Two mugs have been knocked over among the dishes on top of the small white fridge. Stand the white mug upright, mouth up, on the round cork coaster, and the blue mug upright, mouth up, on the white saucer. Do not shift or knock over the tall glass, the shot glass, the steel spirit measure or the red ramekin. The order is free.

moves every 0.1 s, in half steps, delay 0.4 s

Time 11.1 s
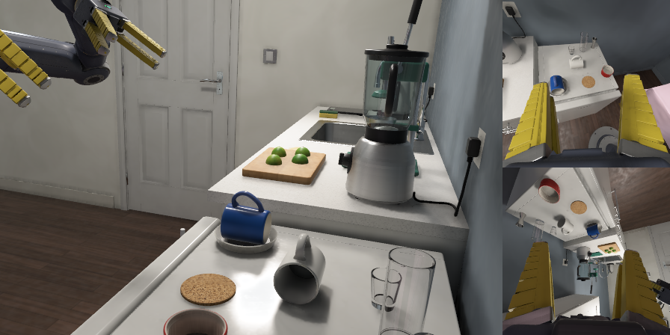C516 R430515390548575545439492579111e403498282 L445508473568552448452479415110e384520575

hold
R511508504504506505500
R528520511510516510500
R551534519519530520500
R571546525526542528500
R579554530531548531500
R581556531531548531500
R582554529529548530500
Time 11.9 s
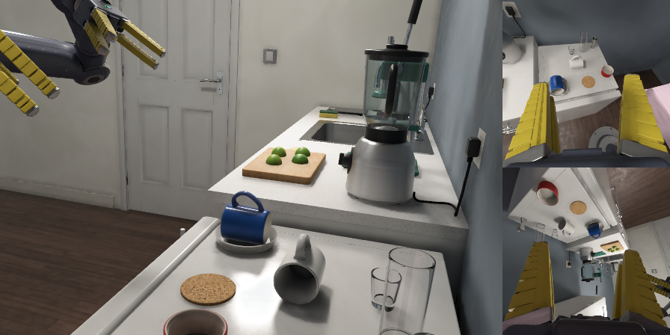C516 R437520393547576545453478586110e406503284 L445508473568552448452479415110e384520575

R584554530528550532500
R584556530530552533500
R583556532531552531500
R582554529529550530500
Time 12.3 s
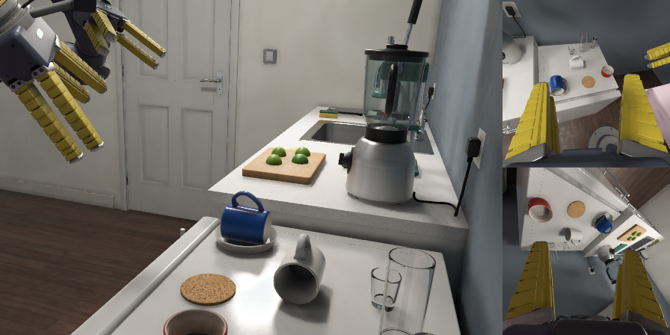C516 R455531399545577546493452588110e412518293 L445508473568552448452479415110e384520575

R581554531528550529500
R583554532527552531500
R583556532528552532500
R584554530528552532500
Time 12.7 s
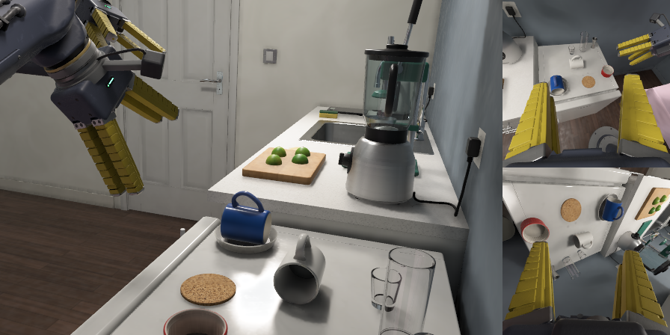C516 R472543406542578546536439570110e416532305 L445508473568552448452479415110e384520575

R584554530527552531500e514534565
R583554532527552531500e517520564
R583554532527552531500e517510564
R583552532527552531500e519508570
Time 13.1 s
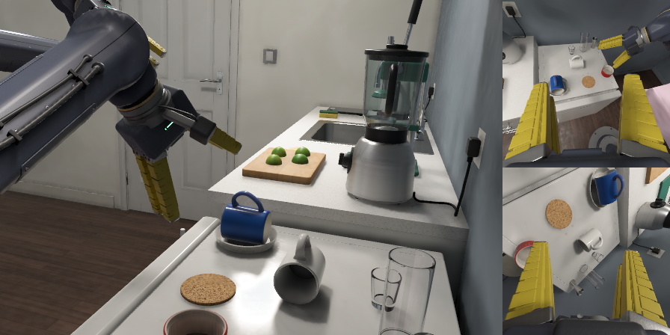C516 R487554412540579546568440542110e420543319 L445508473568552448452479415110e384520575

R584552535525552530500e521498573
R574546532522546526500e519494570
R558534523518538521500e513496560
R536520513511524513500
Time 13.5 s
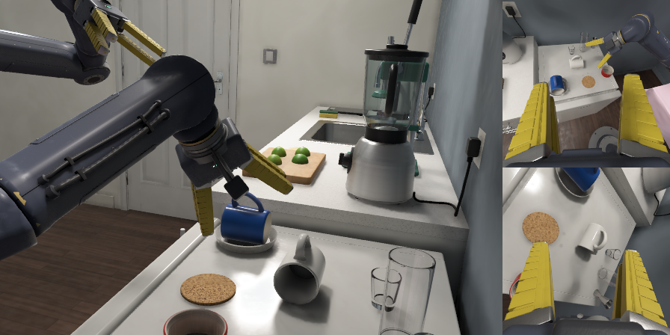C516 R505565418538580547590456502110e424545334 L445508473568552448452479415110e384520575

hold
hold
R501498498499502497500
R502500501
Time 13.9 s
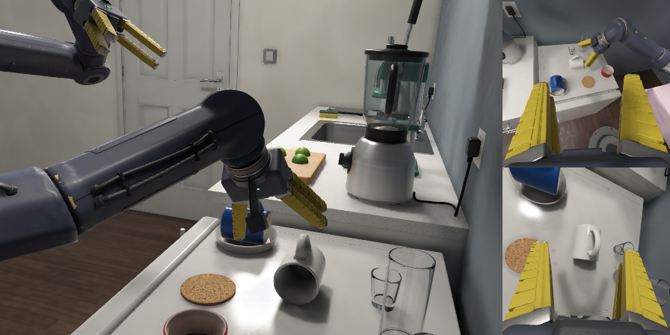C516 R517573424537580547592473473110e427544347 L445508473568552448452479415110e384520575

hold
R505512503
R513532509
R523552517
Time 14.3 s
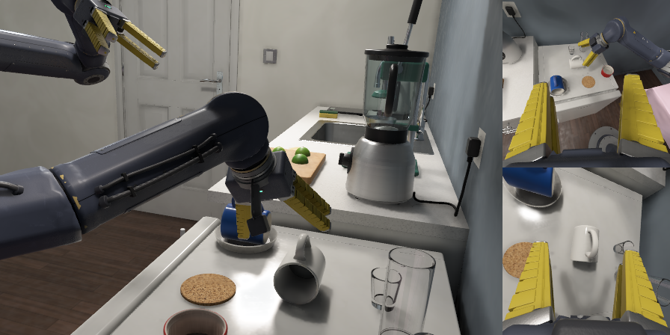C516 R518573424538580546592473471110e427544347 L445508473568552448452479415110e384520575

R528564520
R529570518
R529572518
R524564518
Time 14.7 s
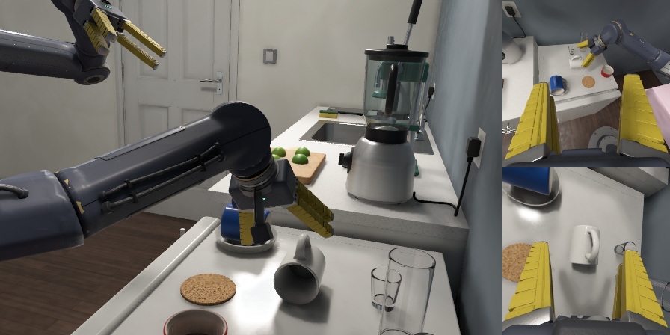C516 R521581426538580547592473472110e426546351 L445508473568552448452479415110e384520575

R517550514501502498460
R511532509501502498460
R509520505499500497460
R505508503
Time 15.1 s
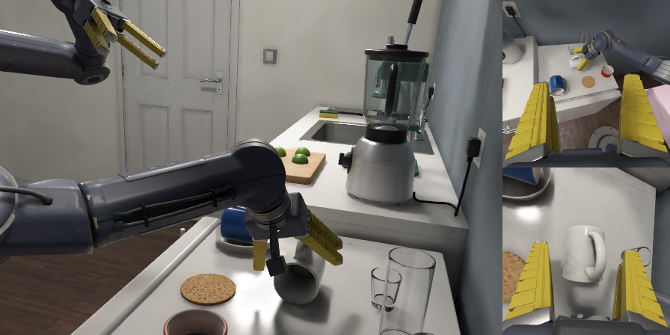C516 R526594430538580547592473472110e426547363 L445508473568552448452479415110e384520575

R503502499500500500460
hold
hold
hold
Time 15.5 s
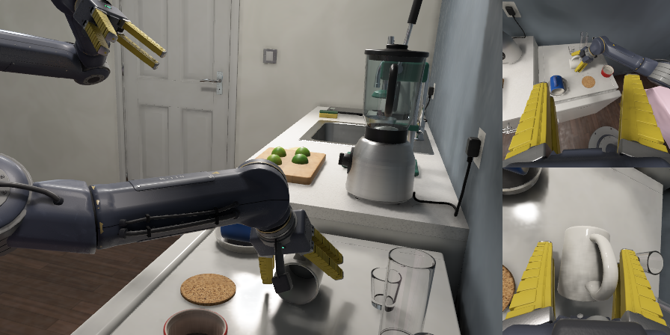C516 R528599431539579547592472472090e426547368 L445508473568552448452479415110e384520575

hold
hold
hold
hold
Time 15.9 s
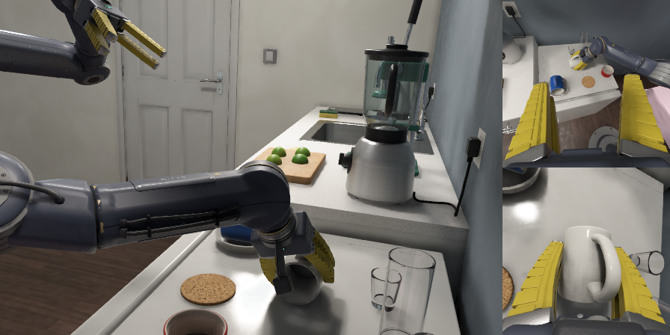C516 R528599431539579547592472472073e426546368 L445508473568552448452479415110e384520575

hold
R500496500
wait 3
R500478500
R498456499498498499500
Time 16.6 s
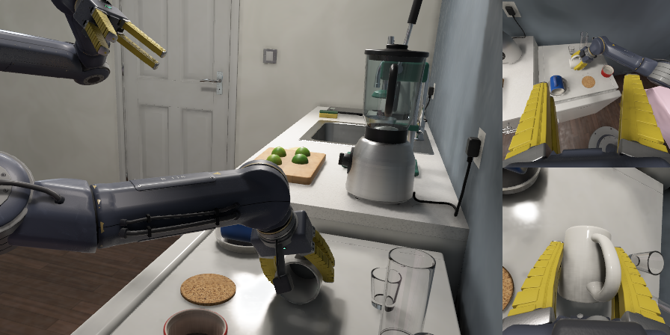C516 R528599431539579547592472472073e426546368 L445508473568552448452479415110e384520575

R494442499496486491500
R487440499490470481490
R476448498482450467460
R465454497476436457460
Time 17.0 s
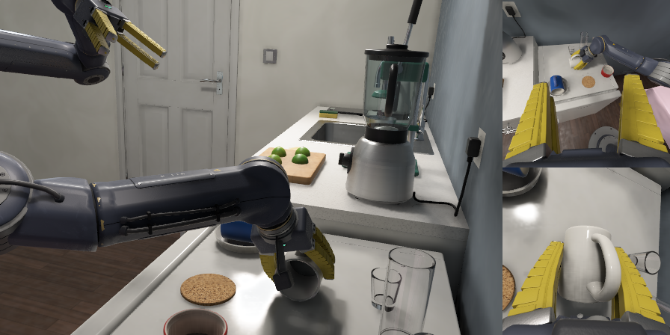C516 R528593431539579547592471473079e427545366 L445508473568551448452479415110e384520575

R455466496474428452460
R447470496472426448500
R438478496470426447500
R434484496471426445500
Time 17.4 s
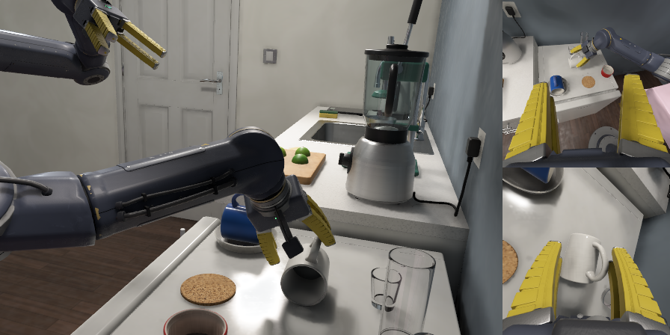C516 R523583431541577550586450507081e427546354 L445508473568551448452479415110e384520576

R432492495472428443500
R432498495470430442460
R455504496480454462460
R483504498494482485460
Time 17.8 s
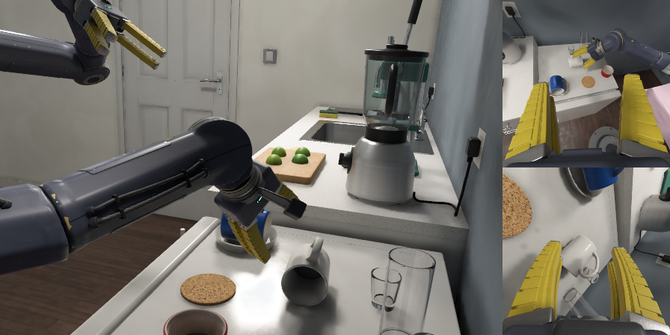C516 R509577430542571556536430561065e424547338 L445508473568551448452479415110e384520576

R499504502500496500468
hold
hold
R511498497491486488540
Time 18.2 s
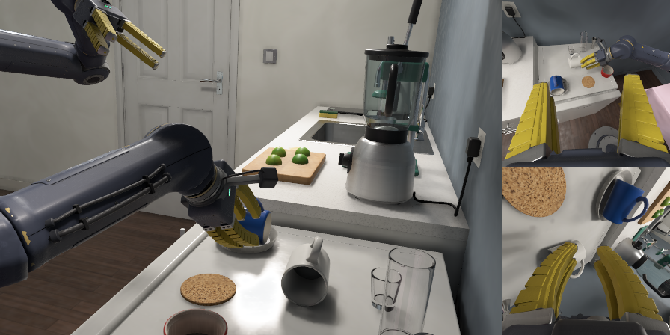C516 R501578429543568560502433574012e421548328 L445508473568551448452479415110e384520576

R523494492481472476540
R535488485470456463540
R542486482463444455540
R547482480461440451540
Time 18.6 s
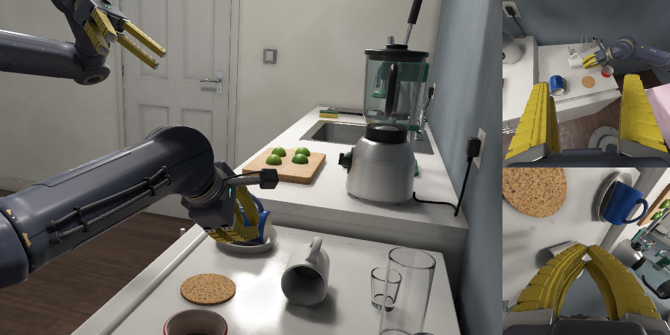C516 R502578429542568560497435576000e421547328 L445508473568552448452479415110e384520575

R547484480458438452540
R549486481458436452540
R548490483460438453540
R539498487468450459540
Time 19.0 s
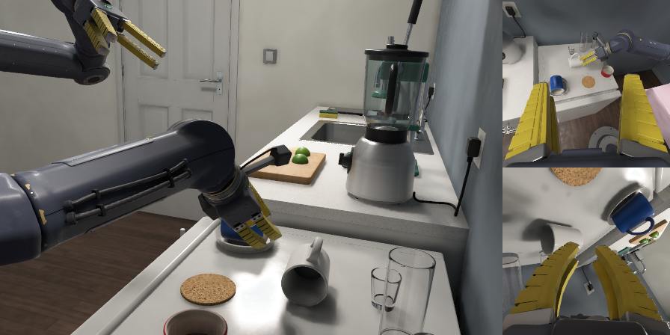C516 R512574425542570558445468577047e426536329 L445508473568552448452479415110e384520575

R529504493475462470529
R516504495486478483500
R505502498
hold
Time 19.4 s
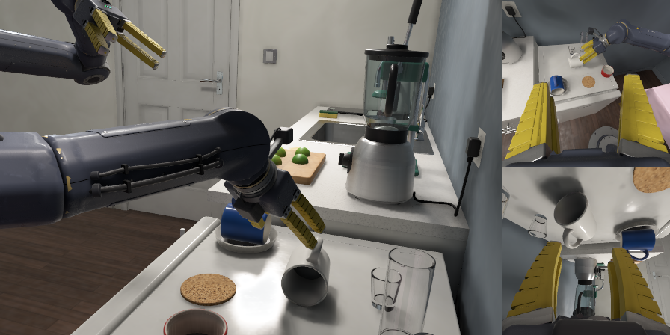C516 R521573422540572556414508551101e430528334 L445508473568552448452479415110e384520575

hold
hold
hold
R500502500
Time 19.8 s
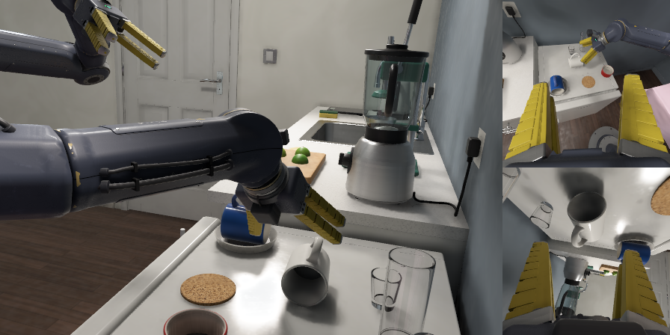C516 R522573421540572556412514545111e430527336 L445508473568552448452479415110e384520575

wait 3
R505522507
R513544514
R520562522
R524564522
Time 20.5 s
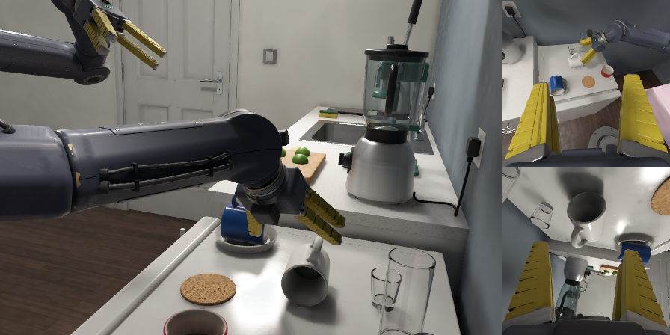C516 R522574421540572556412514545111e430527336 L445508473568552448452479415110e384520575

R523572524
R524568522
R519558520
R516542513501502498460
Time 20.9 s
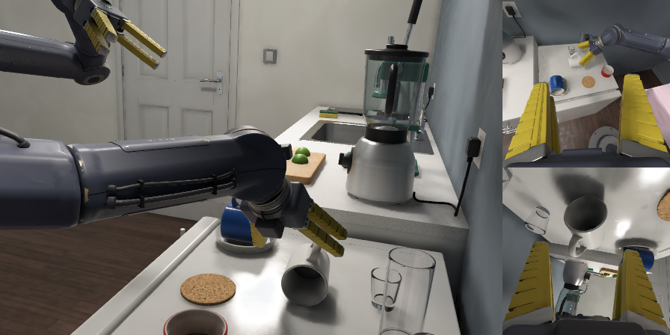C516 R525583425540573556412514545111e430533346 L445508473568552448452479415110e384520575

R510528508500502500460
R507516504498502499460
hold
hold
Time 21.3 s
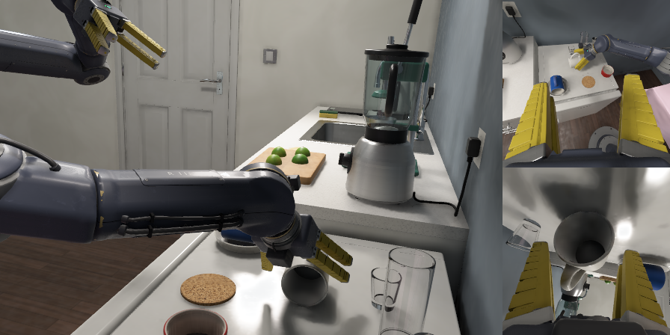C516 R530597429540572556412513545111e430538360 L445508473568552448452479415110e384520575

R500500500500500500460
R499502502500500500471
hold
hold
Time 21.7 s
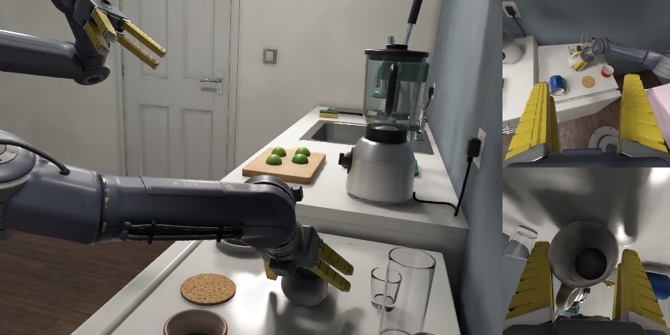C516 R531599430541572556412514546097e430539363 L445508473568552448452479415110e384520575

hold
hold
R500480500
R498456499498498499500
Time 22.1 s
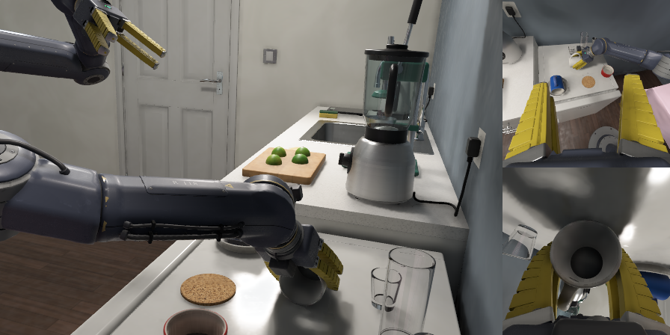C516 R531599430541572556412514546075e430539363 L445508473568552448452479415110e384520575

R492430498488490489500
R479424497474482477500
R459432496458470463500
R443444496444460456500e508434431
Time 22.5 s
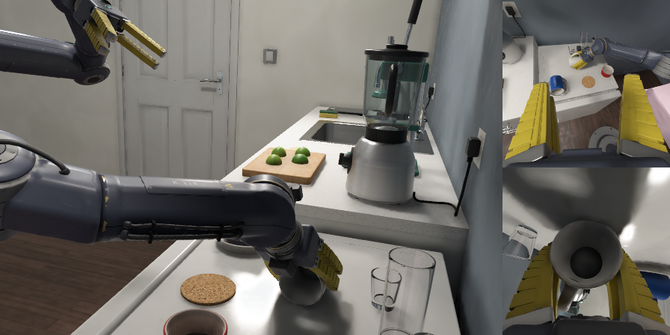C516 R531596430541573555412515545075e430537360 L445508473568552448452479415110e384520575

R427458496431452455500
R418468496426450457500
R412482495420448463500
R408494493415448467500
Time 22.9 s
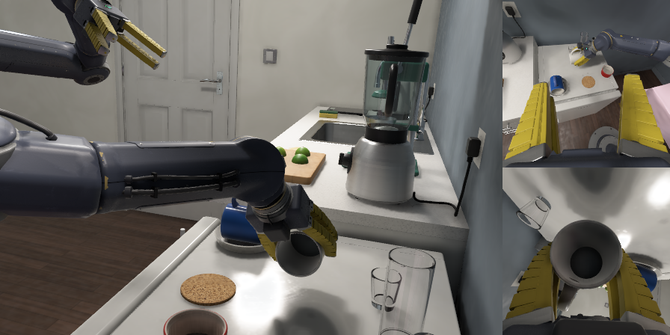C516 R525583429548575545412541525075e432525344 L445508473568551448452479415110e384520576

R412506495413450475500
R417516493411452479500
R432524495410454485500
R447532496412456490500
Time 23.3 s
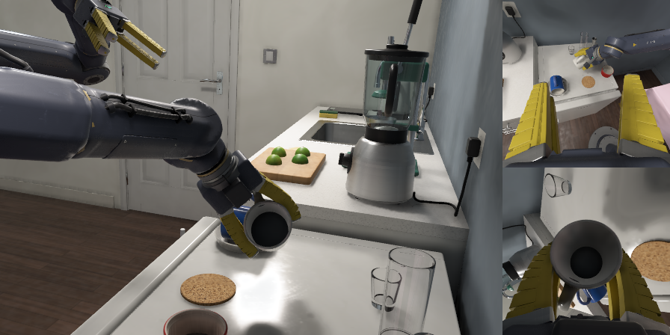C516 R505578428562576520436563456075e434505342 L445508473568552448452479415110e384520575

R465536497426466498500
R479536497447478501500
R491524500470488501500
hold
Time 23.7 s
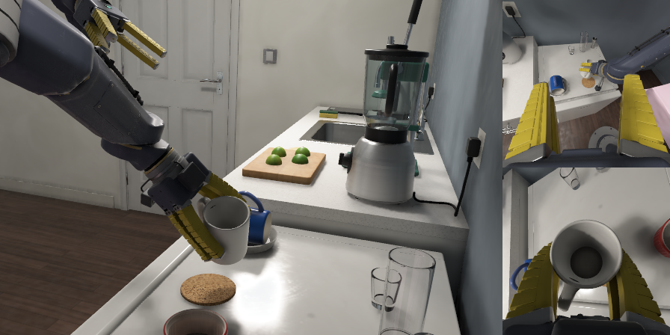C516 R490583427569572495467525409075e435488363 L445508473568552448452479415110e384520575

hold
hold
R497514501508500498500
R496530503514500496500
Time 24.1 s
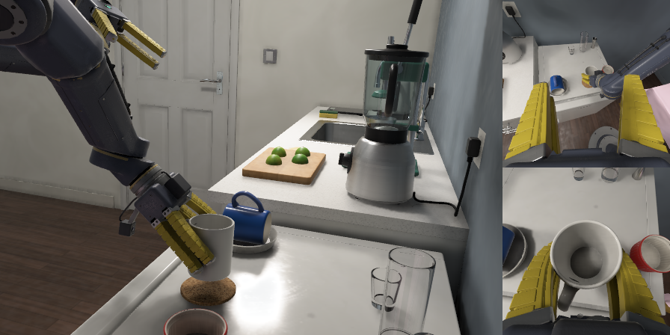C516 R487589426570569484478500402075e434487375 L445508473568552448452479415110e384520575

R497534501511500497500
R499526502
R499518502
R498512499
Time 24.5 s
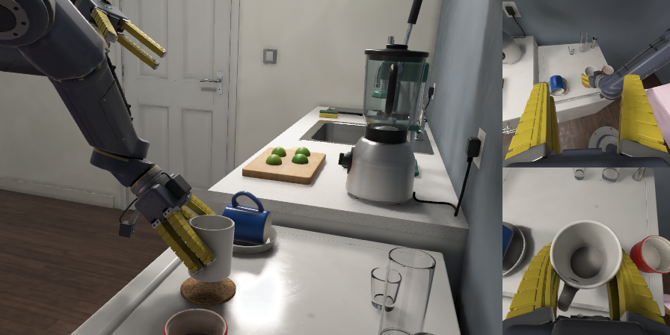C516 R487592427571569487478505403075e435490374 L445508473568552448452479415110e384520576

R498506499
hold
hold
R500504500500500500532
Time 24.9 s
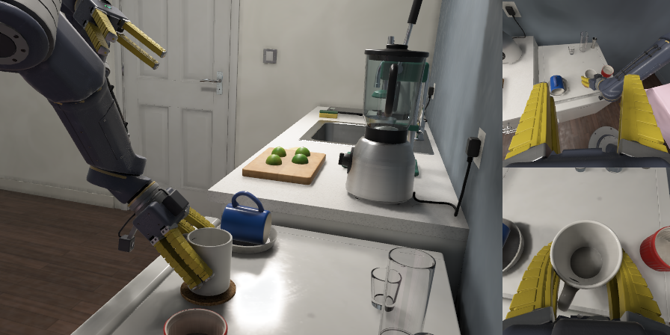C516 R487596427571569489478507403075e435494373 L445508473568552448452479415110e384520575

hold
hold
hold
hold
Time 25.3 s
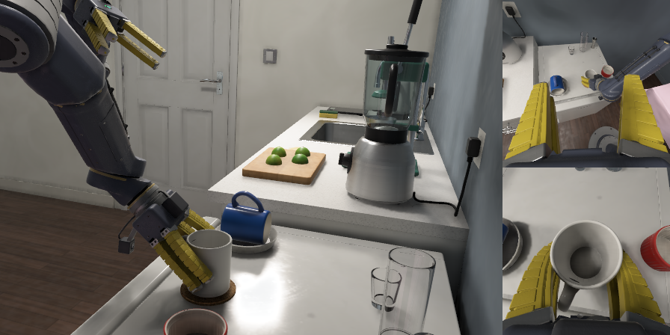C516 R487596427572569488478507403074e435494374 L445508473568551448452479415110e384520575

hold
hold
hold
hold
hold
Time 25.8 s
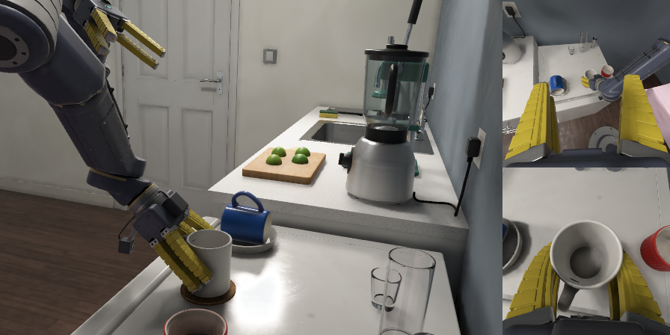C516 R486597427571569488478507403087e435494374 L445508473568552448452479415110e384520575

R495488502 L506510501502500501500
R486468501 L520528504505498503500
R476444503 L536550506508496507500
R465426501 L550570509511494509500
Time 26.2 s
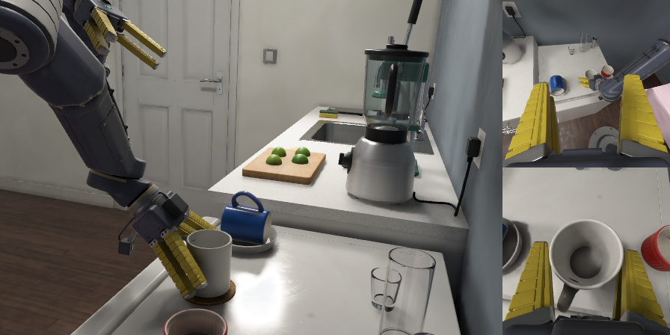C516 R487597427571569489478507403111e435494374 L445508473568552448452479415110e384520575

R457414504 L558582511513494509500
R454406504 L559586512514494512500
R457408504 L559586512514492512500
R460418503 L561586513515492510500
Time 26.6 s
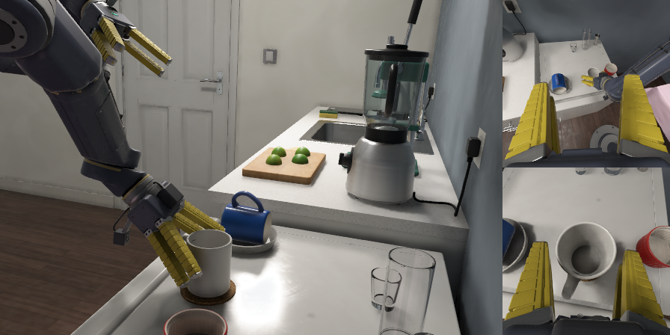C516 R481586427572569489478507403111e434484373 L452517474567557453455481413110e385523574

R467434502 L559586512515492510500
R478452502 L559586512515492510500
R487472502 L562584511515492510500
L563584510515494510500
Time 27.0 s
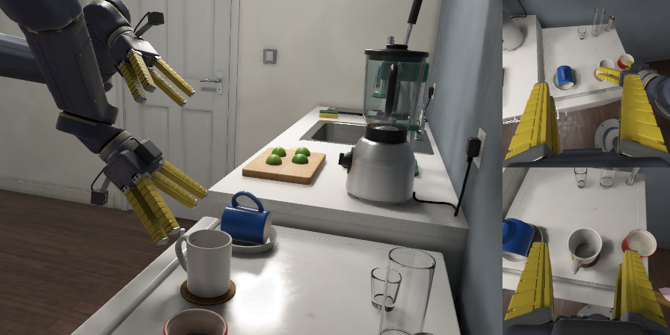C516 R472567428572569489478507403111e430467372 L465536477564567462460486409110e390529570

R500498500 L563584510513494509500
L564582508513492509500
L558572507513492509500
L548556504512494507500
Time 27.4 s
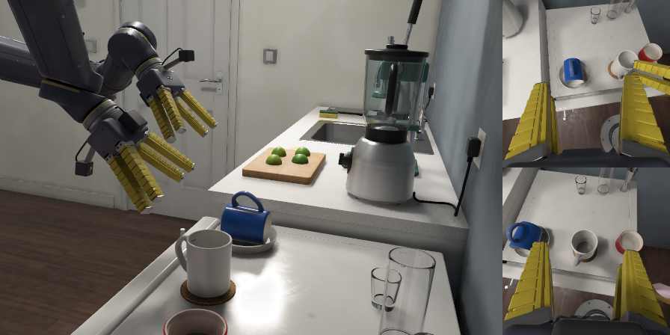C516 R469560428571569489478507403111e428461371 L478554479559575472465493407110e396535564

L530534503507496504500
L513514501
hold
L500500500
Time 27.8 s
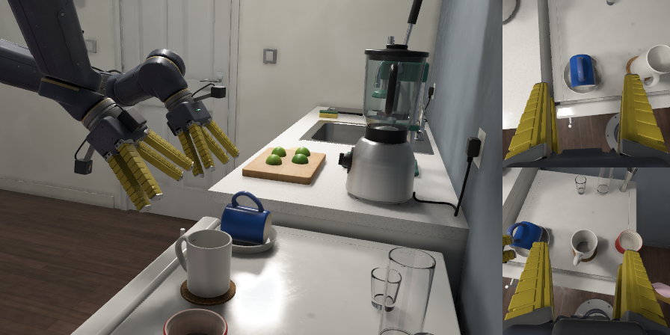C516 R469560428571569489478507403111e428461371 L489568481555581480469498405110e403539556

hold
L504512500
L510532499
L518554496
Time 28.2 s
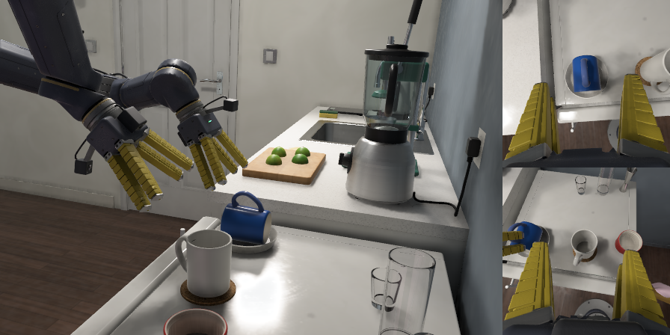C516 R469560428571569489478507403111e428461371 L492571481555582482470500405110e403539555

L523568495
L523574495503500499500
L524576493
L522568494
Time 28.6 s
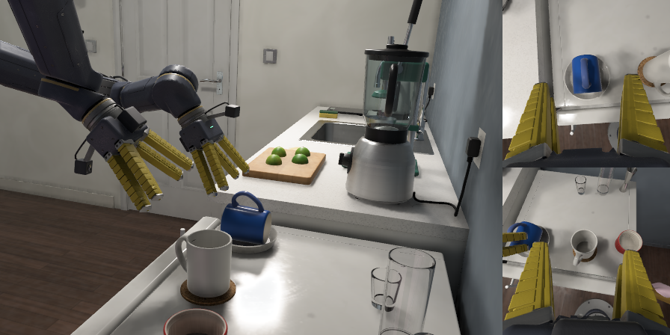C516 R469560428571569489478507403111e428461371 L494577480555582482470499405110e403543553

L517552494
L511534497498500499460
L508520498498500499460
L504510500500500500460
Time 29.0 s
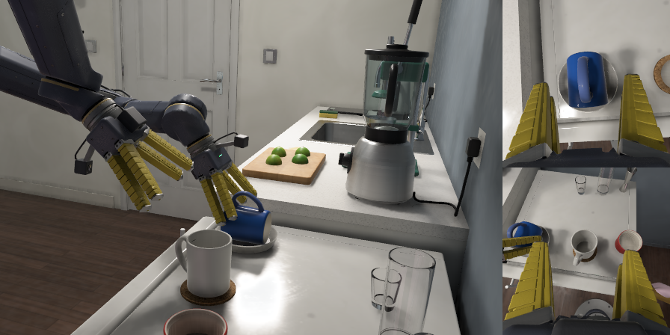C516 R469560428571569489478507403111e428461371 L499595479554582483470501405110e404550548

hold
L500500500500500500460
L500500500500500500463
hold
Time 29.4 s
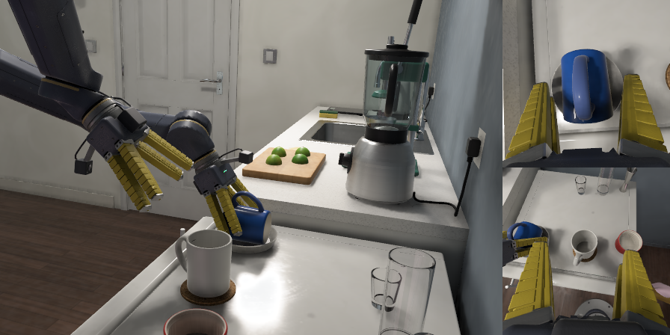C516 R469560428571569489478507403111e428461371 L501598478554582483470500405104e404553546

hold
hold
hold
L500478500
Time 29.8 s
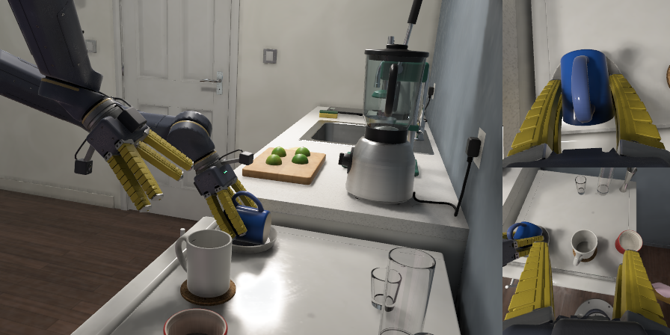C516 R469560428571569489478507403111e428461371 L501599478554582483470500405075e404553545

L500456500498498499500
L500438500488486500500
L500434500475472504500
L500438500456454510500
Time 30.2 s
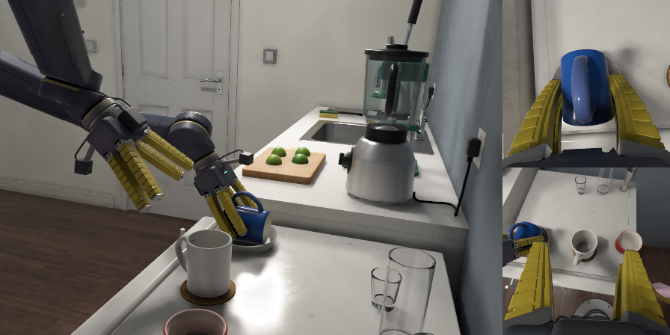C516 R469560428571569489478507403111e428461371 L501597478554582483470500405074e404553546

L501446498442440514500
L504458497436434517500
L504466497435432519500
L504472497434432521500
